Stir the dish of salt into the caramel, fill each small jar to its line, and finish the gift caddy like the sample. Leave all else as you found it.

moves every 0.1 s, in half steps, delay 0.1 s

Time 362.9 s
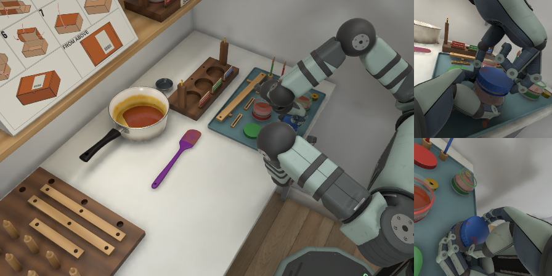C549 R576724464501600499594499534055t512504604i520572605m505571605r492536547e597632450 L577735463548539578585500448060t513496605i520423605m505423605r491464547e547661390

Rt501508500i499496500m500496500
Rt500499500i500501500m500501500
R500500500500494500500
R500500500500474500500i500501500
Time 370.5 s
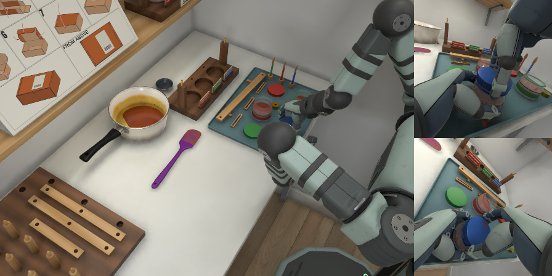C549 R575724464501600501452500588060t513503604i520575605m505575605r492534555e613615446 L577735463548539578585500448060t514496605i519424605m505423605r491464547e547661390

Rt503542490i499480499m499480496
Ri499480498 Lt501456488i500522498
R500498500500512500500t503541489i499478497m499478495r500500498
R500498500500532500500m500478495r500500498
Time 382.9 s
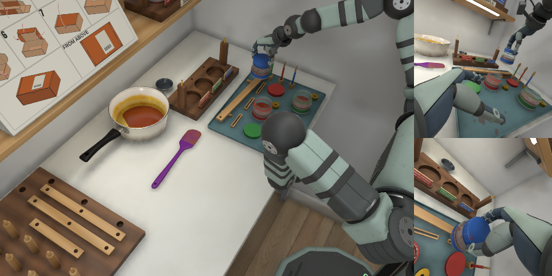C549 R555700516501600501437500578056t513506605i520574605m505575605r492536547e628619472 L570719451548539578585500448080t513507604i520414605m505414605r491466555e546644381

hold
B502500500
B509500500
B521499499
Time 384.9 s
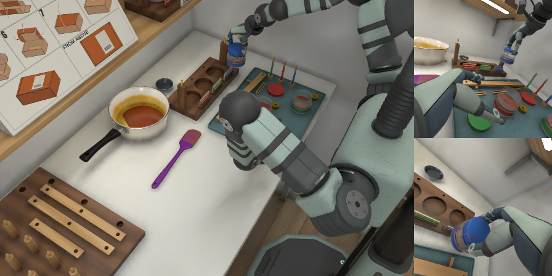C549 R534700531501600501438499578056t513506605i520574605m505575605r492536547e607619487 L549719466548540578585500448080t513507604i520414605m505414605r491466555e525644395

hold
R459512508500492500500
R424526522500488500500
R420544540500496500500
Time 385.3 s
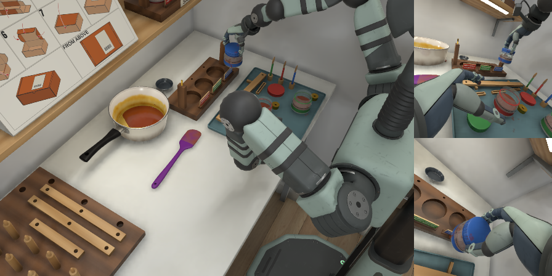C549 R529702532501600501435499576056t513506605i520574605m505575605r492536547e605620487 L549719466548540578585500448080t513507604i520414605m505414605r491466555e525644396

R439554551500508500500
R470556536
R491548514503504501500
R503526501
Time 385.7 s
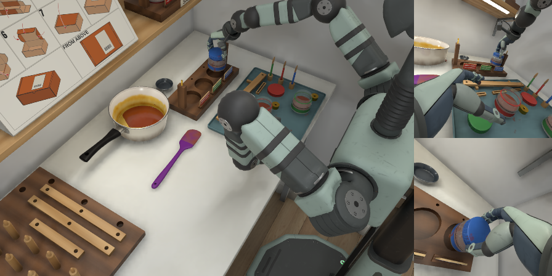C549 R517714541501600501437500578056t513506605i520575605m505575605r492536547e591634490 L548719466548540578585500448080t513507604i520414605m505414605r491466555e525644395

hold
hold
R501498497
hold
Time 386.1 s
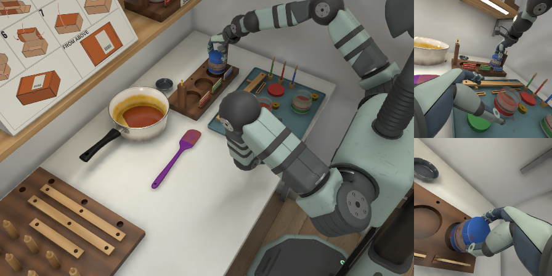C549 R517716541501600502437499578056t513506605i520574605m505575605r492536547e589636491 L549719466548539578585500448080t513507604i520414605m505414605r491466555e525644396

R501496497
Rt501530494i497484499m501484498
hold
hold
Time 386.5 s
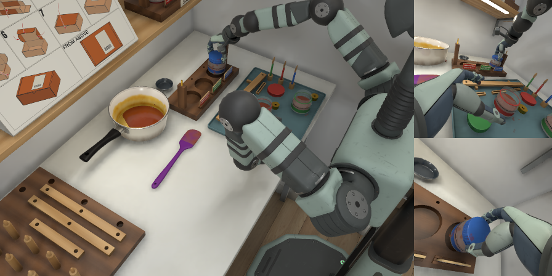C549 R517717541501600502437499578056t513506605i520575605m505575605r492536547e589636491 L549719466548539578585500448080t513507604i520414605m505414605r491466555e525644395

hold
hold
hold
hold
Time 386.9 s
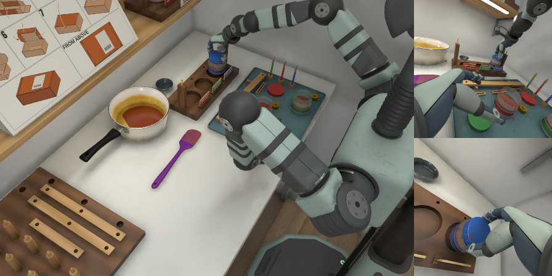C549 R517717541501600502437499578056t513506604i519575605m505575605r492536547e589636491 L549719466548539578585500448080t513507604i520414605m505414605r491466555e525644395

hold
hold
hold
hold
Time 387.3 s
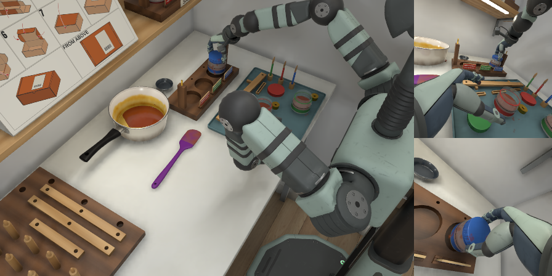C549 R517717541501600502437499578056t513506604i519575605m505575605r492536547e589636491 L549719466548539578585500448080t513507604i520414605m505414605r491466555e525644395

hold
hold
hold
hold
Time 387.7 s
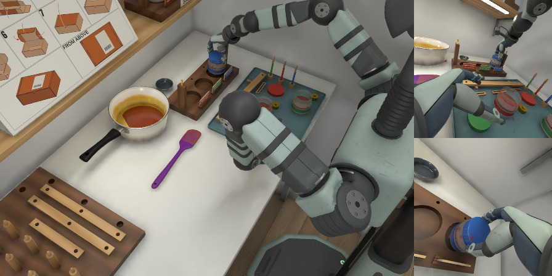C549 R517717541501600502437499578056t513506604i519575605m505575605r492536547e589636491 L549719466548539578585500448080t513507604i520414605m505414605r491466555e525644395

hold
hold
hold
hold
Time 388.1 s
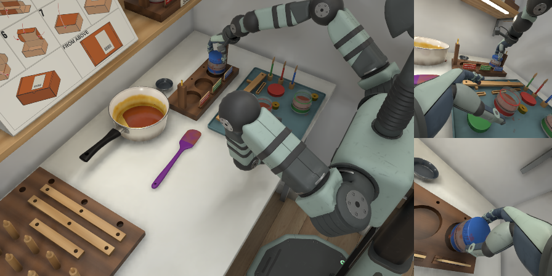C549 R517717541501600502437499578056t513506604i519575605m505575605r492536547e589636491 L549719466548539578585500448080t513507604i520414605m505414605r491466555e525644395

hold
hold
hold
hold
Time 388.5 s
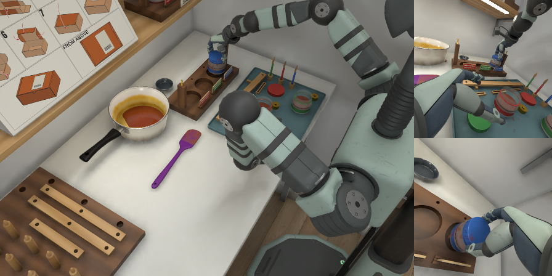C549 R517717541501600502437499578056t513506604i519575605m505575605r492536547e589636491 L549719466548539578585500448080t513507604i520414605m505414605r491466555e525644395

R500496496
R499498494
R495498491502500499500
R494500489501502497500
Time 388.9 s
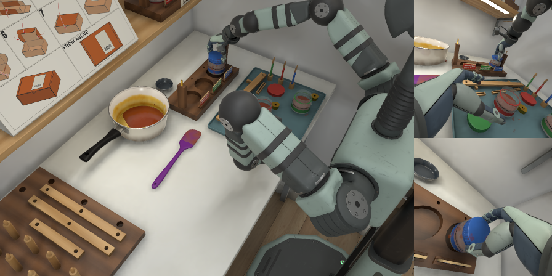C549 R517717541501600502438499578056t513506604i519575605m505575605r492536547e589636491 L549719466548539578585500448080t513507604i520414605m505414605r491466555e525644395

R495502491501502497500
R499506494
R503508496
R503508496
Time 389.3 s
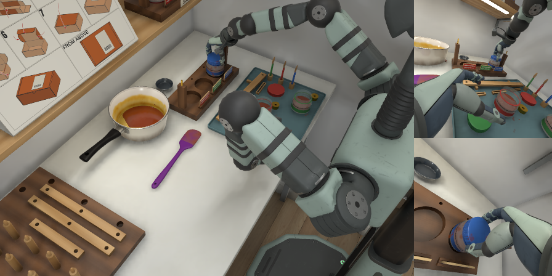C549 R516718540503600502438500579056t513506604i519575605m505575605r492536547e587637490 L549719466548539578585500448080t513507604i520414605m505414605r491466555e525644395

R501508497
R501508497
R501506497
R503506496
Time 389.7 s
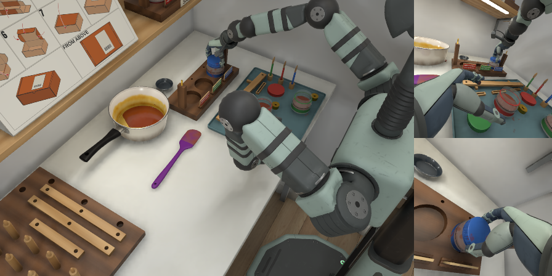C549 R516720540503600502438500579056t513506604i519575605m505575605r492536547e587639490 L549719466548539578585500448080t513507604i520414605m505414605r491466555e525644395

R503508496
R501508497
R501506497t500530494i499484499
R501504497
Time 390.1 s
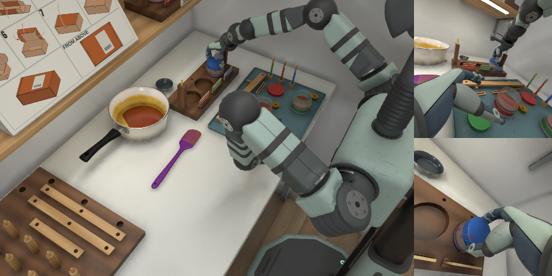C549 R516723540503600502438500579056t513506604i519575605m505575605r492536547e586640490 L549719466548539578585500448080t513507604i520414605m505414605r491466555e525644395

hold
hold
hold
Rt503531494i499485499
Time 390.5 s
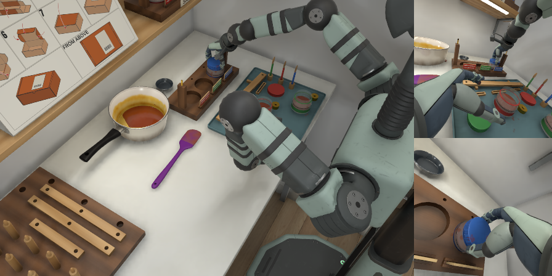C549 R516723540502600502438500579056t511506604i520574605m506575605r492536547e586640491 L549719466548539578585500448080t513507604i520414605m505414605r491466555e525644395

hold
R501498497
hold
hold
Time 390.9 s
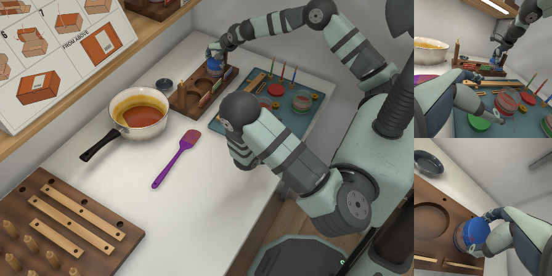C549 R516723540502600502438500579056t511506604i521574605m506575605r492536547e586640491 L549719466548539578585500448080t513507604i520414605m505414605r491466555e525644395

Rt504531494i498485499m499484497
Rt503519498i498491500m499490499
R502500499t500503500i500498500m500498500
R502502499t499500500i501500500m501501500
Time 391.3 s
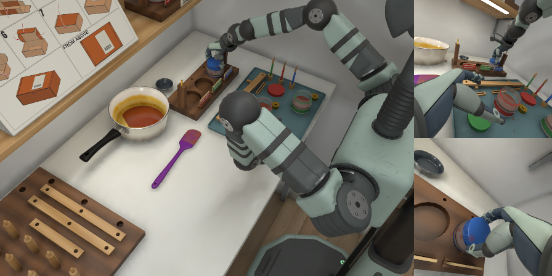C549 R516723540502600502438500579057t513505604i520574605m505575605r492536547e586640490 L549719466548539578585500448080t513507604i520414605m505414605r491466555e525644395

Rt499500500i501501500
Rt499500500i500501500m501501500
Ri500502500m500501500
Rt499497500i500504500m500505500
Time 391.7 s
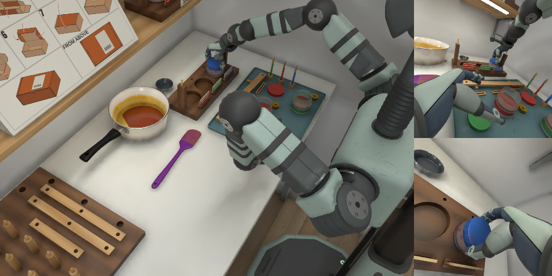C549 R516724540503600502438500579061t512503604i521576605m506576605r492536547e586641491 L549719466548539578585500448080t513507604i520414605m505414605r491466555e525644395

Rt500492500i499507500m500508500r500499503
Rt501490500i499507501m499509500r500499504
Rt501495500i499505500m499505500r500499505
Ri500501500r500499505
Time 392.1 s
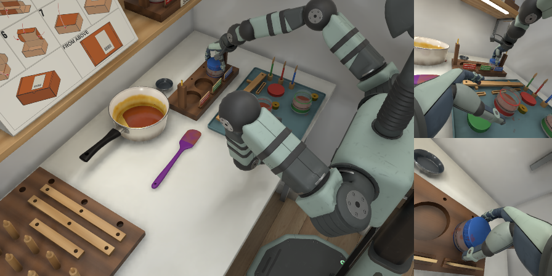C549 R516724540503600502438500579078t512494604i520584606m506585606r492535550e586641491 L549719466548539578585500448080t513507604i520414605m505414605r491466555e525644395

Ri500498500m500499500r500499504
Rt500501500i500502499m500498500
Rr500500502
Ri500506498
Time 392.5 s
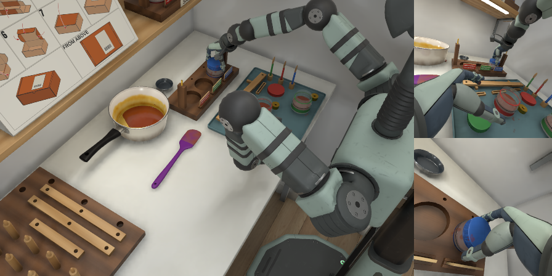C549 R516724540503600502438500579075t512495604i520581607m505584605r492534555e586641491 L549719466548539578585500448080t513507604i520414605m505414605r491466555e525644395

Ri500505498
Ri500504498
hold
hold
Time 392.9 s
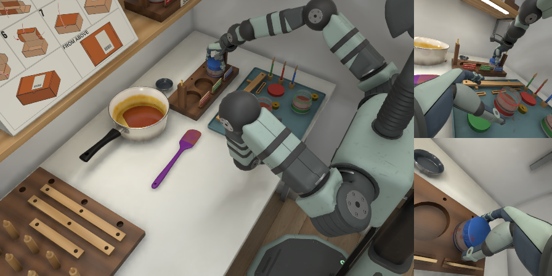C549 R516724540503600502438500579075t512495604i520582606m505583605r492534556e586641491 L549719466548539578585500448080t513507604i520414605m505414605r491466555e525644395

R503470496
R508444494
R533442473500502500500
R562460451499506498500
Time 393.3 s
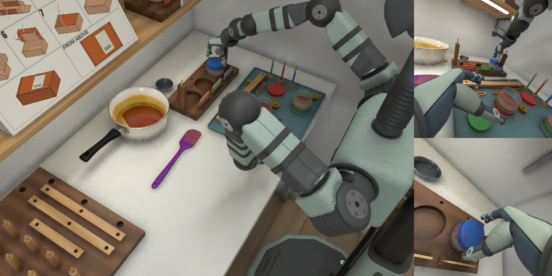C549 R517717539502600502438500579075t512495604i520582606m505583605r492534556e587637490 L549719466548539578585500448080t513507604i520414605m505414605r491466555e525644395

R581480435498508496500
R586498432498510496500
R590506430498510496500
R590506430498510496500
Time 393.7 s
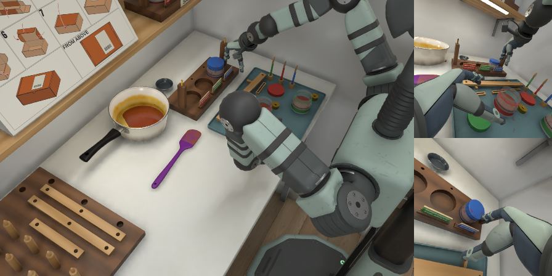C549 R534714526504600501443501582075t512495604i520582606m505583605r492534556e598624487 L549719466548539578585500448080t513507604i520414605m505414605r491466555e525644395

R592504431496510497500
R592500435496508497500
R595498445499506498500
R598498462500508500500
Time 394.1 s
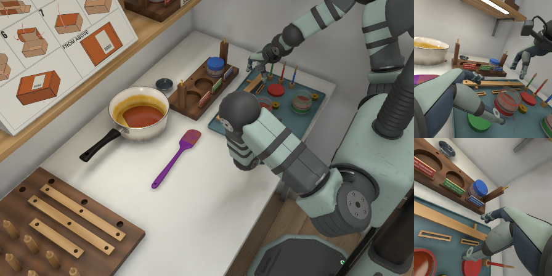C549 R554715512505600499449503586075t512495604i520582606m505583605r492534556e609616483 L549719466548539578585500448080t513507604i520414605m505414605r491466555e525644395

R578512493501518502500
R552528522502530504500
R534540539502538504500e473524526
R527540542502538504500
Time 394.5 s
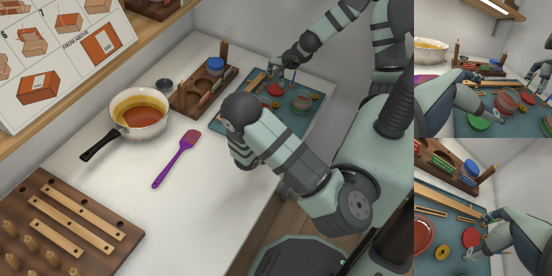C549 R569718513503600499464502593075t512495604i520582607m505583605r492534556e616613483 L549719466548539578585500448080t513507604i520414605m505414605r491466555e525644395

R521532536502532504500
R518522525502524504500
R513512511502514504500
hold
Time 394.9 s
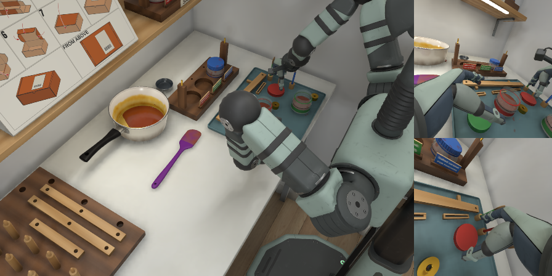C549 R573725520500600500484500599075t512495604i520582607m505583605r492534556e611618488 L549719466548540578585500448080t513507604i520414605m505414605r491466555e525644395

hold
hold
R498530501501500497500
R499558503
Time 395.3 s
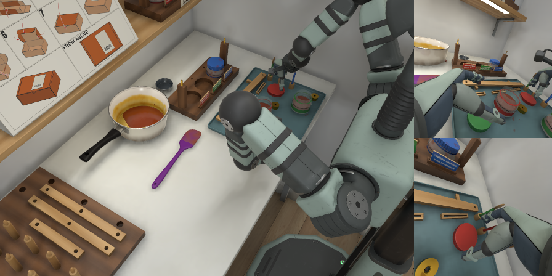C549 R573725520499600500485500599075t512495604i520582607m505583605r492534556e610619488 L549719466548539578585500448080t513507604i520414605m505414605r491466555e525644395

R499560503
R500540500
R503520496
hold
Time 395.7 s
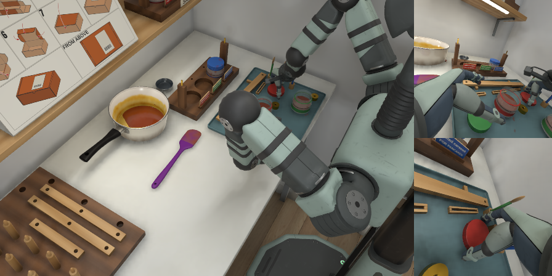C549 R572737521501600500485500599075t512495604i520582607m505583605r492534556e602626492 L549719466548540578585500448080t513507604i520414605m505414605r491466555e525644395

Ri501504498
R501500497
R499500498i500503498
Ri500503498
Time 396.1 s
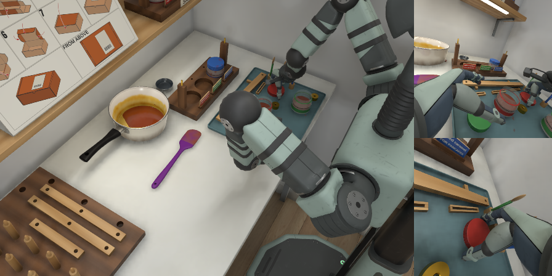C549 R573737521501600500485500599075t512495604i520582606m505583605r492534556e602627492 L549719466548539578585500448080t513507604i520414605m505414605r491466555e525644395

Ri500504498
Rt500501500i501503498
Rt500505500i500502499m500496500 Lt500501500i500499500m500499500
Rt500506500i500501499m500495500
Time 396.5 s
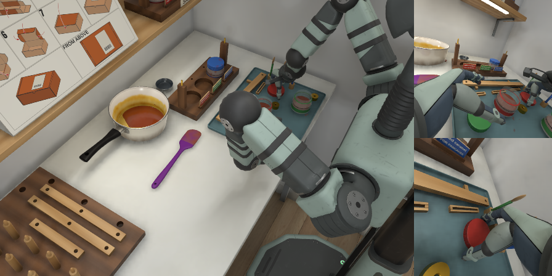C549 R573737521501600500485500599074t512496604i520582606m505583605r492534556e601627492 L549719466548539578585500448080t513507604i520414605m505414605r491466555e525644395

Rt500505500i500501499
Rt500505500i501501499m500495500
Rt500506500i501502499m500495500
Ri501502498m500495500
